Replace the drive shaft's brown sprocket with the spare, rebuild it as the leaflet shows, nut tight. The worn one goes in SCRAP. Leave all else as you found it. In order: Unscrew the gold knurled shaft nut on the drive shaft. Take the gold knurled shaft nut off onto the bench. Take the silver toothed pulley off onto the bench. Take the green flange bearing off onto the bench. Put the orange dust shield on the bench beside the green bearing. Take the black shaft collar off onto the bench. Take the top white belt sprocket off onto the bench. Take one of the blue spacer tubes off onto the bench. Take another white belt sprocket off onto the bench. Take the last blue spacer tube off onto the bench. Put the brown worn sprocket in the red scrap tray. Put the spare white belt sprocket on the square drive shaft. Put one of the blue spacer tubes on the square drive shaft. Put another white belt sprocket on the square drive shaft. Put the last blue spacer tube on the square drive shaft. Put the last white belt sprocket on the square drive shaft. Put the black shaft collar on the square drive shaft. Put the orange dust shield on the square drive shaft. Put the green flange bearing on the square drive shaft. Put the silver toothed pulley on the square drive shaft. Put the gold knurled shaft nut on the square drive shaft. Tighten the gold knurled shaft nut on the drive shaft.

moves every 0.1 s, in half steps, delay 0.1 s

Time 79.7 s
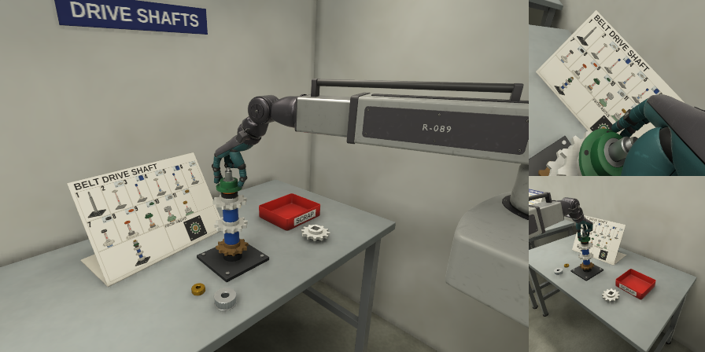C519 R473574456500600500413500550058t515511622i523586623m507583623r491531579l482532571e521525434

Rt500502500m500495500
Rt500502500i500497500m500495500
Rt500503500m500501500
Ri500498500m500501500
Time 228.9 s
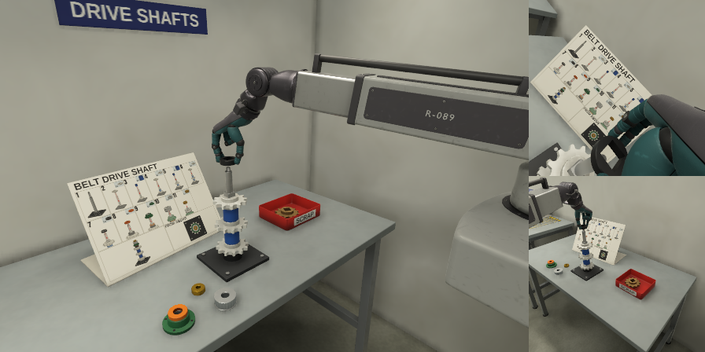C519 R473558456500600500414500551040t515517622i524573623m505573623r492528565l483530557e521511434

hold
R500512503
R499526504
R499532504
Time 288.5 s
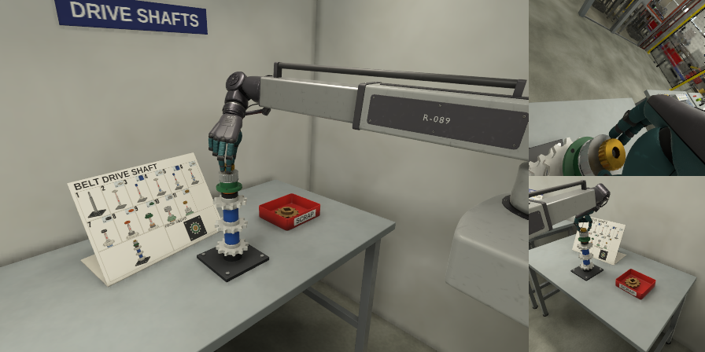C519 R474563457488599500485499401039t514521622i523575623m507575623r491531578l482532570e500515470

hold
hold
R502498501
hold
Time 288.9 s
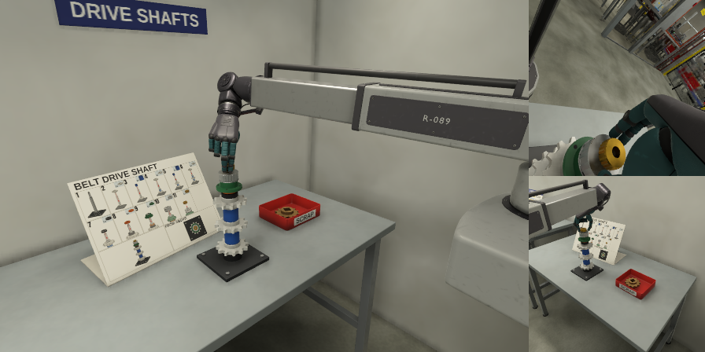C519 R474563457489599498500498400039t514521622i523575623m507575623r491531578l482532570e496515471

hold
Rt501503501i500494500m500496500
Rt501504501i500493500m500494500
Rt500505500i500492500
Rt500505500i500497500m500499500
Rt500505499
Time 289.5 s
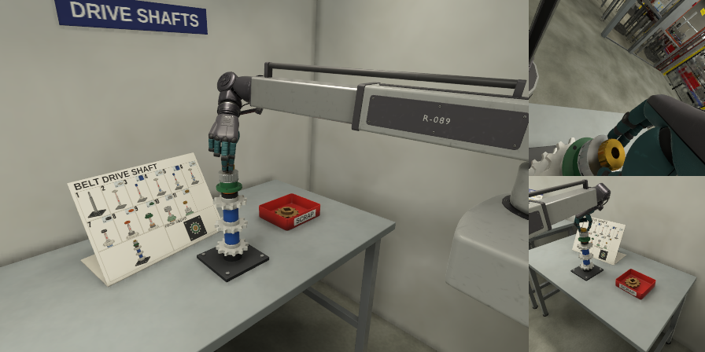C519 R474563457489599498500498400032t515524622i524571624m507571623r491531578l482532570e496515471

Rt501506499i500492499m499495499
Rt501513496i499487498m499490497r500499496l501500497
Rt502521492i498483496m499486495l502499496
R500500503500512500500t502522492r500499496
R500500503500532500500t503523492i498483497m500487496r500499496l502499496
R502498501500558500500m500487496r500499496l501499496
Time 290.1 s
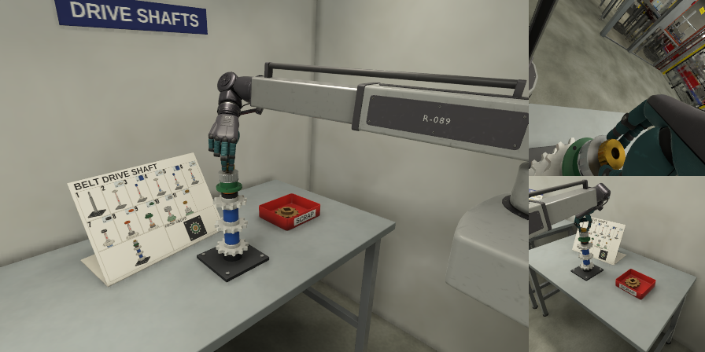C519 R474563457489599498497498400028t515526622i524569623m506569623r491530575l483531567e497515471

R502500501502586501500r500499496l501499496
R503500500502602501500r500499496l501499496
R502500501502608501500r500499496l501500497
R502500501502608501500
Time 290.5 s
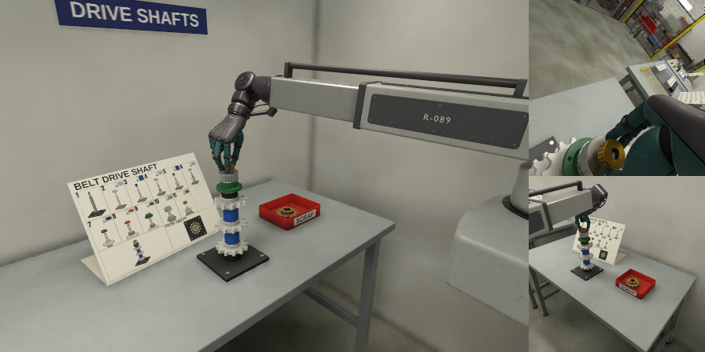C519 R474563456490599505444499417027t514526622i525567623m507569623r492529571l484530562e511515464

R502500501502608501500r500499496l500501498
R502500501502608501500
R502500501503608502500t505523492r500500496l500501498
R502500501504608501500
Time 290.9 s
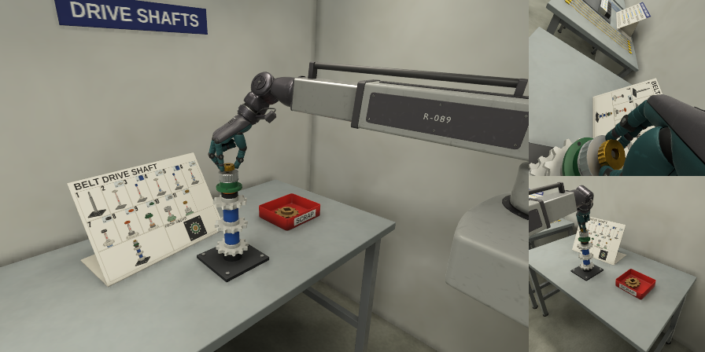C519 R473563456497600510402499482027t514526622i526567623m507569623r492528568l483531558e522515446

R502500501503608500500
R500500500503608500500t505524491i496485496r500500497
R500500500504608501500
R500500500503608500500
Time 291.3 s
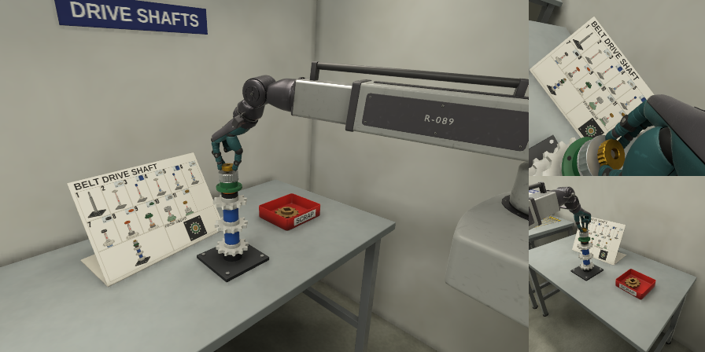C519 R473563456506599509418500557027t515526622i525567624m507569623r492528566l483531557e518515428

R500500500503608500500
R499500502503610500500
R499500502501610498500
R499498502501608498500
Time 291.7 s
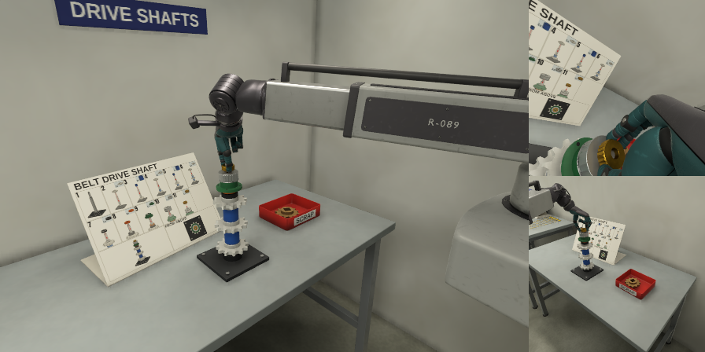C519 R473563456510599503483499599027t516526622i524568624m506569623r492528565l483531557e500515420

R499498502501608498500
R499498502500596497500
R499498502500574497500
R500498500500546497500
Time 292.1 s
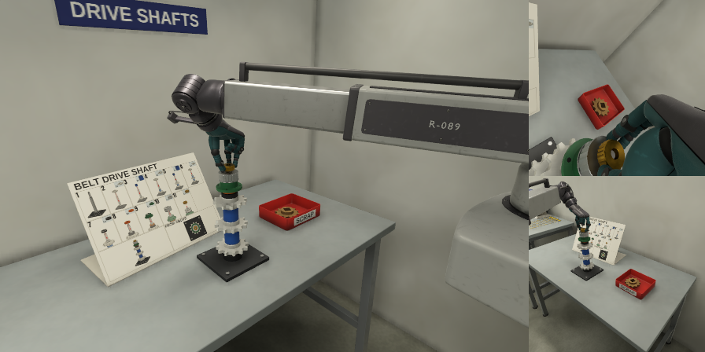C519 R473563456510599495556499583027t516526622i524568624m506569623r492528565l483531557e480515426

R498498499498522499500
Rt503523492i497484496
hold
R498498499500500500500
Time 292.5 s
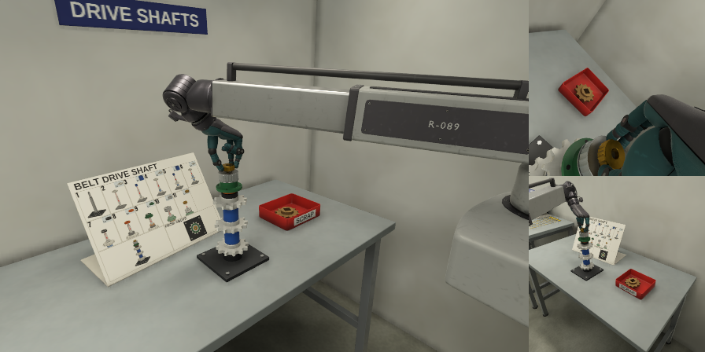C519 R473563456509599493572498569027t515526622i524568624m506569623r492528565l483531557e475515430

Rt502512497i499491499m500494498r500500499
R500498500500498500500t500499500i500499500m500499500r500501500
Ri501500500m500501500r499500500
Rt500499500i499500500r500500499
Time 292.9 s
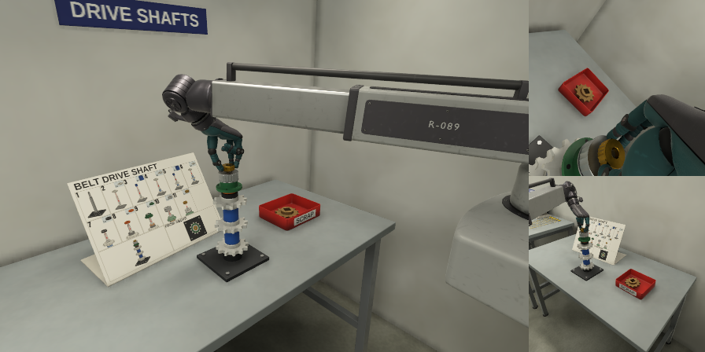C519 R473563456509599493572498570029t516526622i525569624m506570624r492528565l483531557e474515430

Rt500499500i499500500r500500499
R500500500500498500500i499500500m500500499
R500500500500488500500t500495500i500504499m500504499r500500501l500500501
R500498500500470500500t500494500i500510499m500506499r500501505l500500502
R502498501499444502500t500496500i499510498m500506499r499501506l499500509
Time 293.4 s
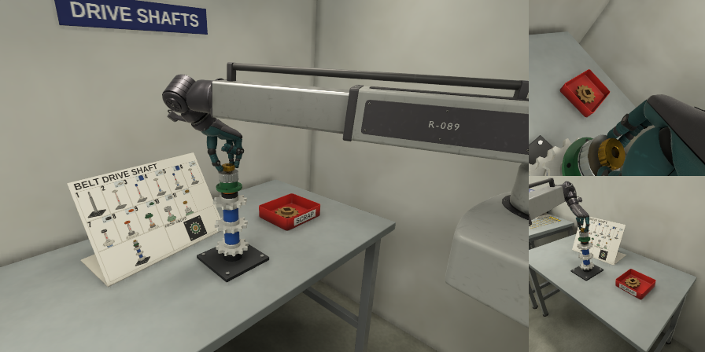C519 R473563456510599494569498573034t515523622i524572624m506573623r492529565l483531557e475515429

R503500500499416502500i499502499m500502500l499501510
R504500498500398500500i500497500m500498500r500501504l500500507
R504500498500394500500i500495500r500501503l500500505
R504498501499394502500i500497500r500501503l500500504
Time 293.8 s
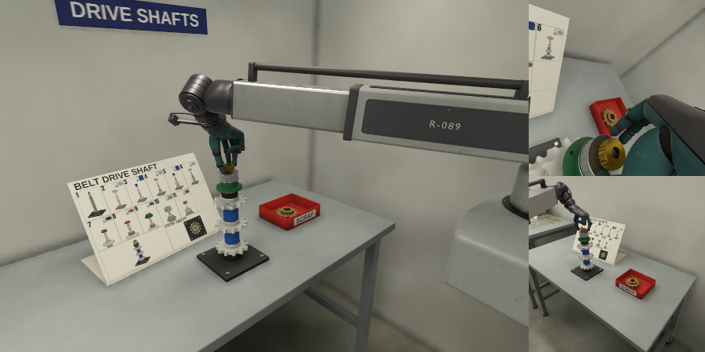C519 R473563456512599500510499600042t515519622i524577623m506576623r492530573l482531566e494515420

R504498501499392502500t500501500r500501503
R504500501500392503500r500501503l500501502
R504500501500392503500l501501502
R506500502499392502500
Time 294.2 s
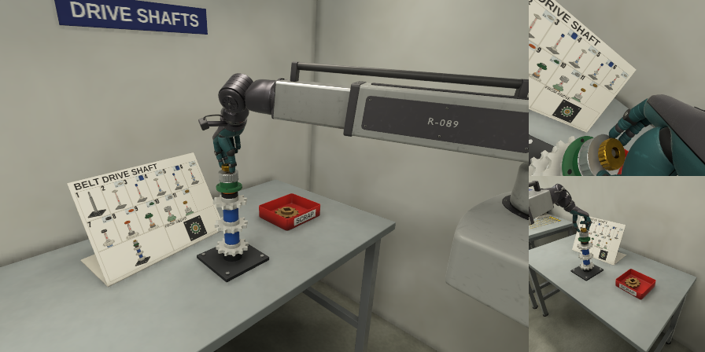C519 R473563456510599507444499583040t515520622i524575623m506575623r492531577l482531569e510515422

R507498505496394502500l500501501
R505498506496394502500
R503498507498392503500
R503500507496392502500
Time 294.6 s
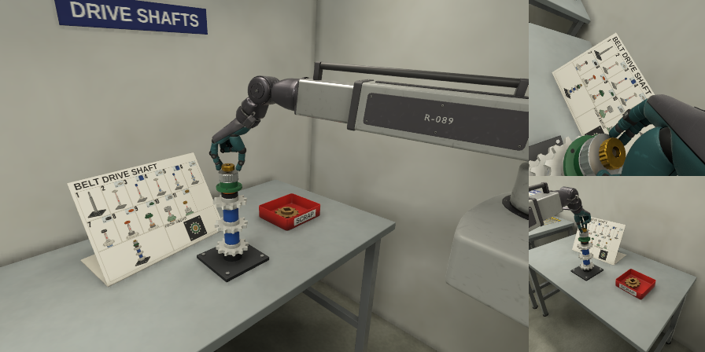C519 R474563456502599512402500519040t515520622i524575623m506575623r492532578l482532570e522515436

R503500507496392502500
R503498507496392502500
R503498507496392499500
R500498507496392499500
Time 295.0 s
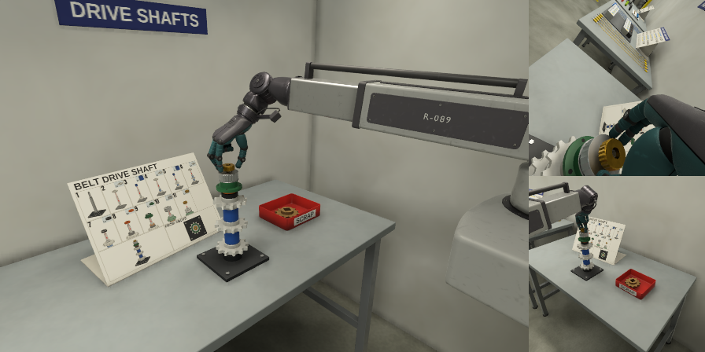C519 R474563456492599510418499443040t515520622i524575623m506575623r492532578l482532570e519515456

R500498507496392499500
R500498507497406498500
R499498504497426498500
R500498503497454498500
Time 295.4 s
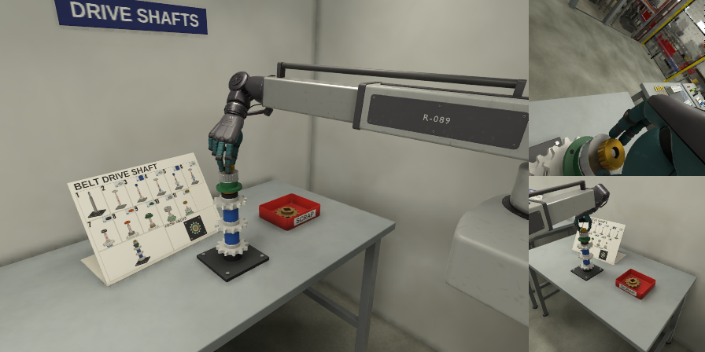C519 R474563457488599502479499402040t515520622i524575623m506575623r492532578l482532570e502515469

R500498503498480499500
hold
hold
Rt500502500i500499500m500499500
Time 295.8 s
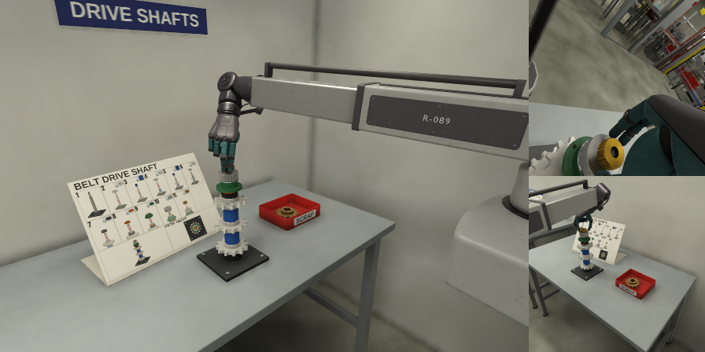C519 R473563457488599498500498400040t515520622i524575623m506575623r492532578l482532570e496515471

Rt500505500i500496500m500495500
Ri500496500
Rt499505500i500496500m500495500
Rt499504500i500496500m500501500
Rt500500499i500501500m500499500
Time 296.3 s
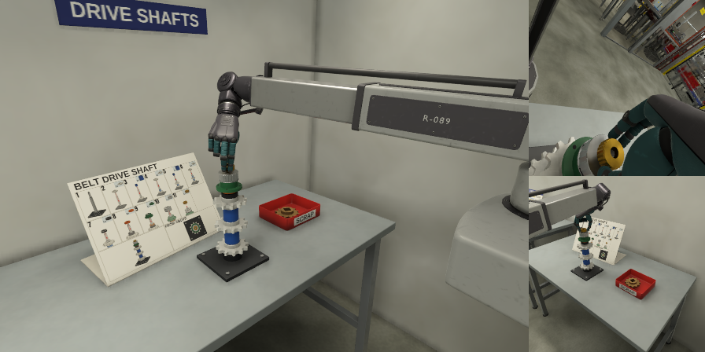C519 R473563457488599498500498400032t515525622i524571623m506572623r492532578l482532570e496515471

Rt501508497i500496499m500495498r500499498l501500499
Rt502516495i499492499m500490497r500499496l501499496
R502500501500502500500l502499496
R502500501500520500500t501514496r500499496l502499496
R503500500501544498500r500499496l502500496
R503500500500572500500r500499496l501499496
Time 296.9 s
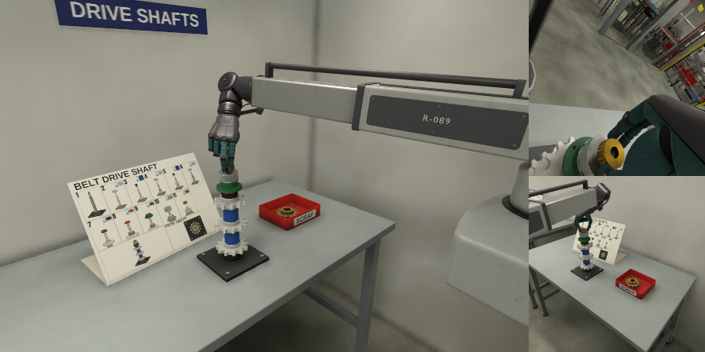C519 R473563457489599499494498400029t515527621i524570623m506571623r492531575l483531566e497515471

R503500500502594501500t502516495i499492498m499491497r500499496l501499496
R503500500502606501500t503518494i499491498m499489497r500499496l500499496
R501500498502608501500t503521493i499490498m500488496r500499496
R501500498502608501500r500499496l500500498
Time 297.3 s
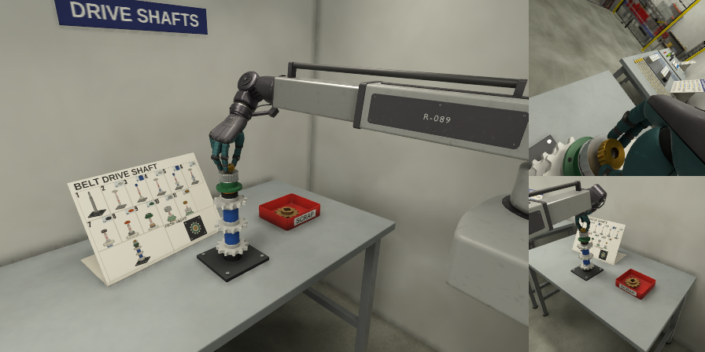C519 R474563456491599506436499423029t515527621i524570623m506571622r492529570l484530561e513515462

R501500498502608501500r500499496l500501498
R501500498503608502500r500500496
R501502498503608502500
R500500500503606502500
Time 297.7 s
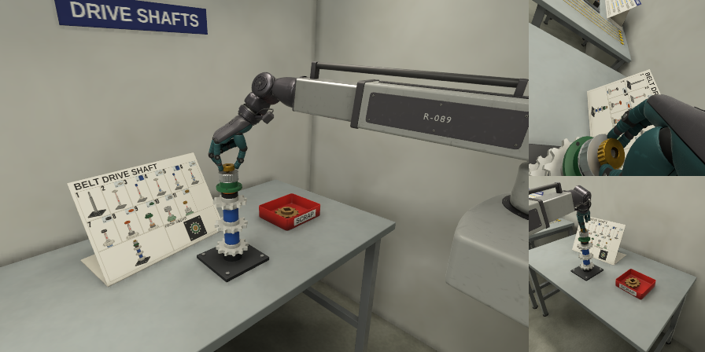C519 R474563456499599510400500492028t515527621i524570623m507571622r492528566l483531558e523515443

R498500499503606500500t504520493m499488496r500500497l501500500
R497500500503608500500
R497500500503608500500
R497500500503608500500
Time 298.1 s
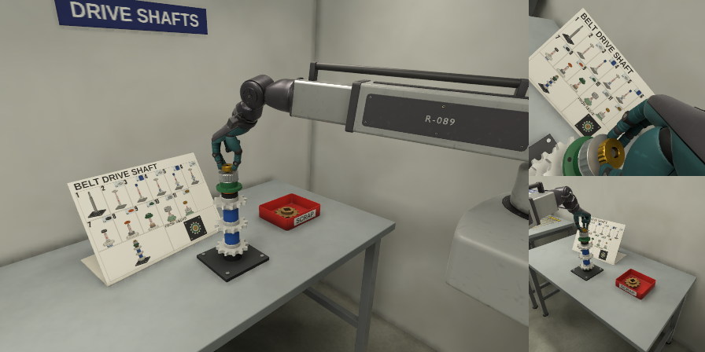C519 R473563456507599508431499572028t516527621i524570623m506571623r492528564l483531556e513515423

R498500503504608498500
R498500503504608498500
R498500503501608498500
R497500505501608498500
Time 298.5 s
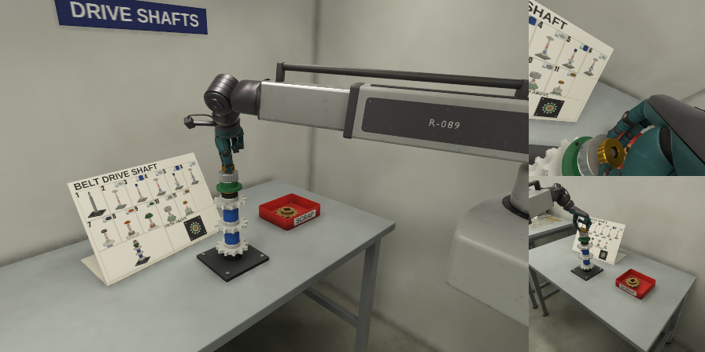C519 R473563456511599502492499600028t516527621i524570623m506571622r492528564l483531556e497515420

R498500506501604498500
R499498504500586497500
R499498504500562497500
R500498503500534497500
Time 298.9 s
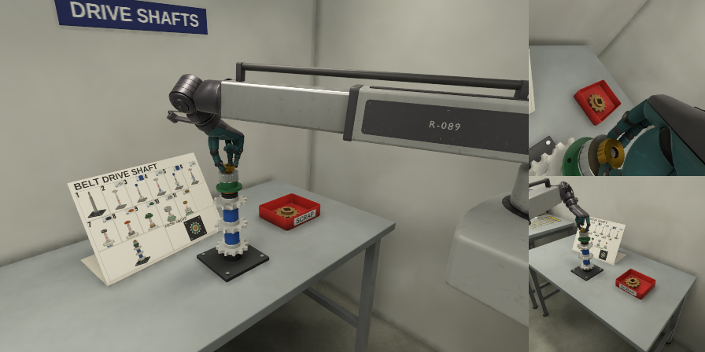C519 R473563456509599495561499579028t516527621i524570623m506571622r492528564l483531556e478515427

hold
hold
hold
hold
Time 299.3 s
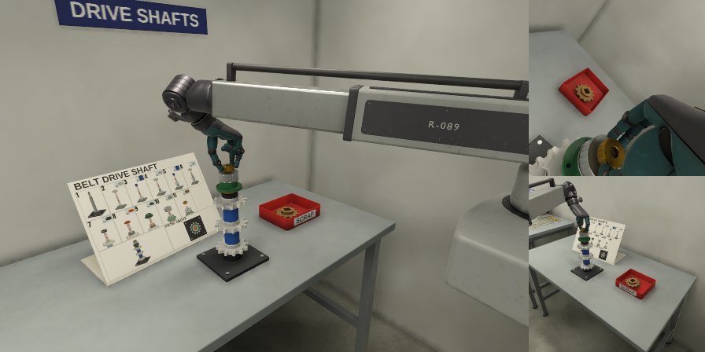C519 R473563456509599493572498570028t516527621i524570623m506571623r492528564l483531556e475515430

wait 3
Rt502510497i499494499m500494498r500500499
R500498503500498500500t499500500i500499500m500501500r500500499l500500499
Rt500499500i500501500r499500500l499500500
Ri500501500r499500500l500500501
R502498501t501500500i500501500m500501500r500500501l500500501
R502498501500496500500t500499500i500501500m500501500r501500500
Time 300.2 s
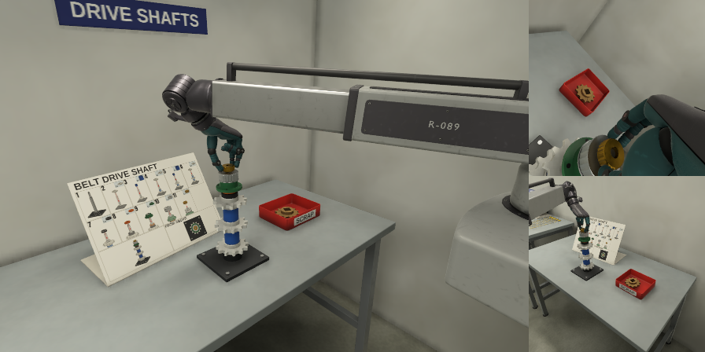C519 R473563456509599493571498570032t515525622i524572623m506573623r492528564l483531556e475515430

R502498501500478500500t500497500i500503500m500504500l501500500
R502500501500458500500m500503500r500500499
R501500498500430500500m500501500
R501500498499406502500t500498500m500499500r499500503l499501504
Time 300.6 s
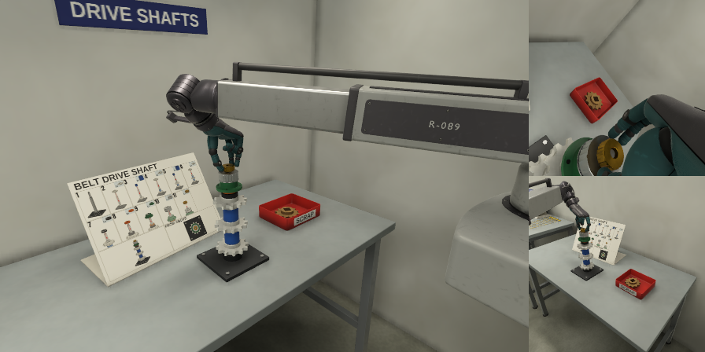C519 R473563456511599495554498584038t515523622i524575623m506576623r493528564l483531556e478515427

R504500498499396502500t500498500r499502509l499500505
R506500499500392500500i499500500l499500510
R506500499500392500500r499502508l500500510
R504498501499392502500t500499500r499502506l500501508
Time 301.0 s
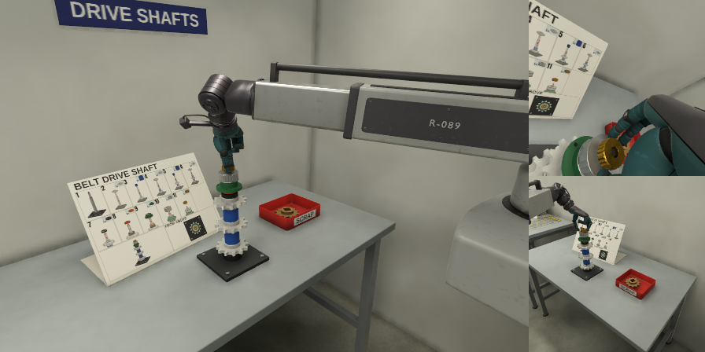C519 R473563456512599504480499598039t515521622i524575623m506575623r492530573l482531564e497515420

R504498501498394503500r500501503l500501502
R506500502498394503500r500501502l500501502
R505500503498392503500l500501502
R504500505498392503500
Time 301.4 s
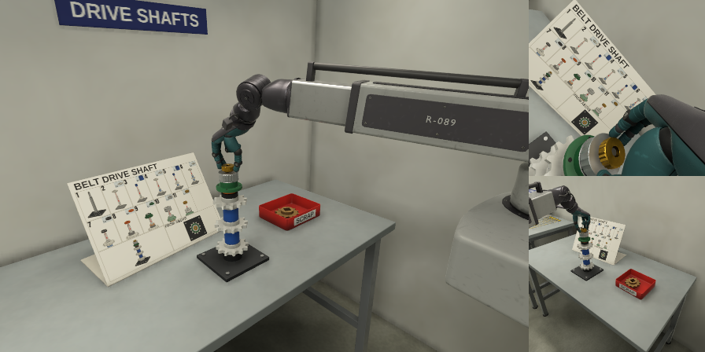C519 R474563455507599510417500555040t515520622i523575623m506575623r491531577l482532569e516515426

R504498505498392503500
R503498507496394502500
R503498507496394502500
R503500507497392500500
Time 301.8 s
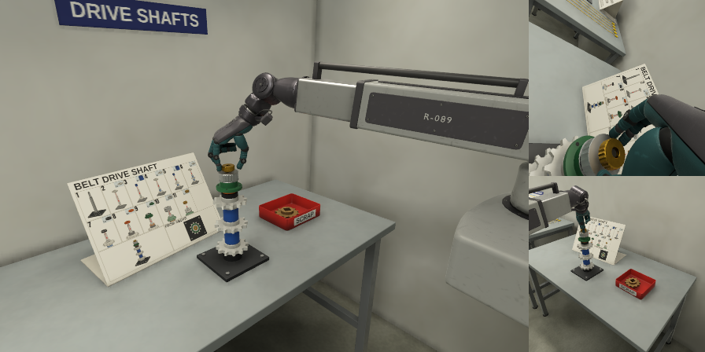C519 R474563456497599512402500480040t515520622i523575623m506575623r491532578l482532570e523515443

R503500507496392499500
R500498507496392499500
R500498507496392499500
R500498507496396499500
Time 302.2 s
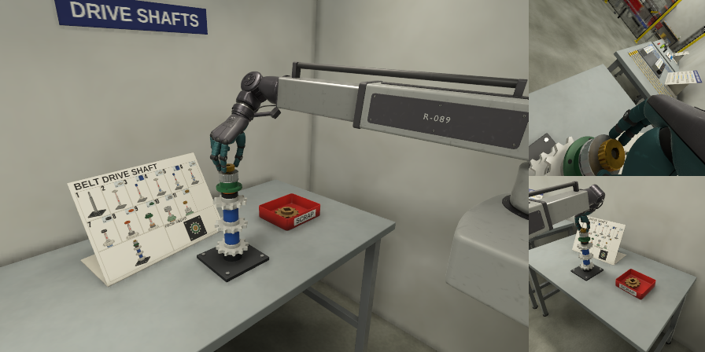C519 R474563456489599506446500416040t515520622i523575623m506575623r491532578l482532570e513515462

R498498506497414498500
R499498504497438498500
R500498503497468498500
hold
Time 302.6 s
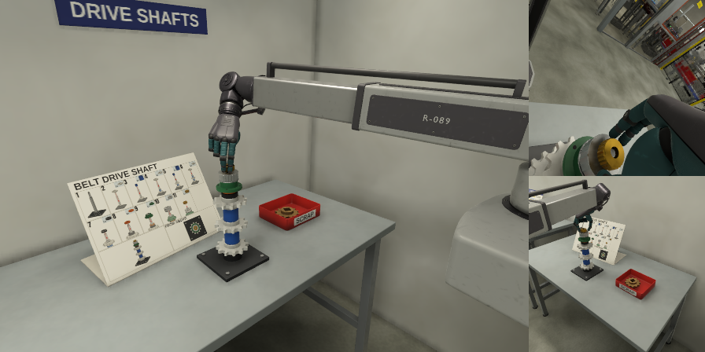C519 R474563457488599499498499400040t515520622i523575623m506575623r491532578l482532570e498515471

hold
Rt500501500i500498500m500498500
Rt500504500i500494500m500495500
R502500501500498500500
Rt500504500i500494500m500495500
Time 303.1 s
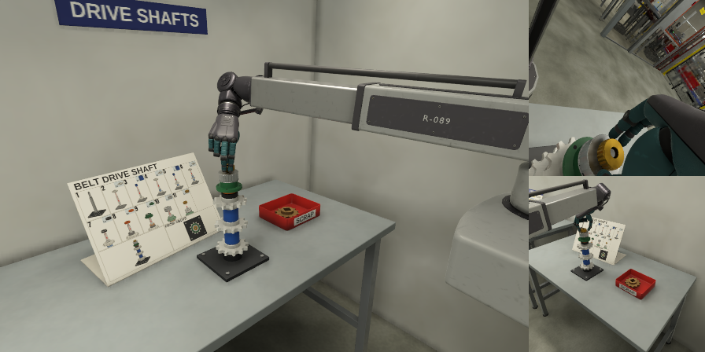C519 R474563457489599498500498400037t515521622i523573623m506573623r491532578l482532570e496515472

Rt500504500i500500499m500501500
Ri500501500
Rt500503499i500495499m500497499
Rt501511497i499489499m500490498r500499496l501499498
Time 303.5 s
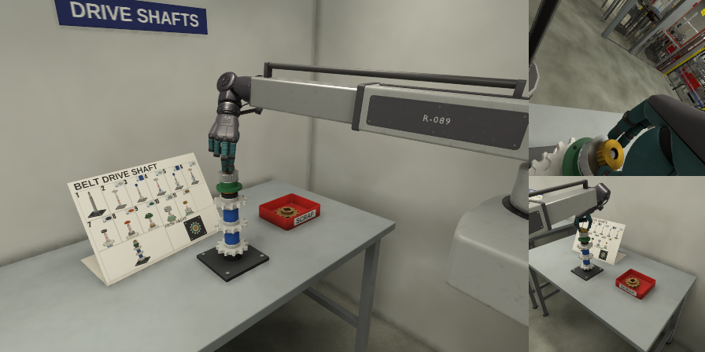C519 R474563457489599498501498400031t515525622i524572623m506572623r491532578l482532570e496515471

Rt502518494i498484497m500486496l501499496
Rt502520493r500499496l502499496
R502500504500504500500t502521493i498486497m499487496r500499496l502500496
R502500504500522500500r500499496l502500496
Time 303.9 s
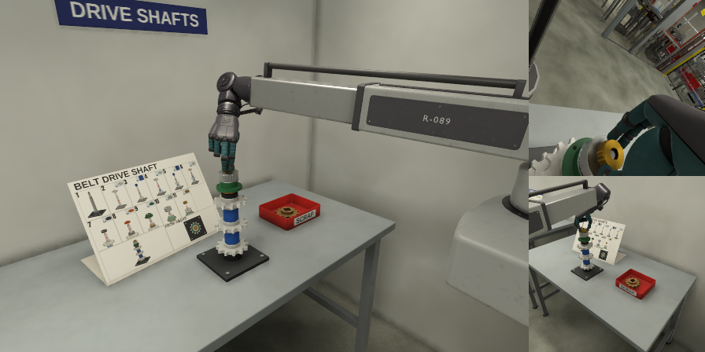C519 R474563456489599498500498400028t515526621i524569623m506569623r491531575l483531566e496515471

R503500502500544500500r500499496l501499496
R502500501502572501500i498486497r500499496l501499496
R503500500503596500500r500499496l500499496
R503500500502606501500
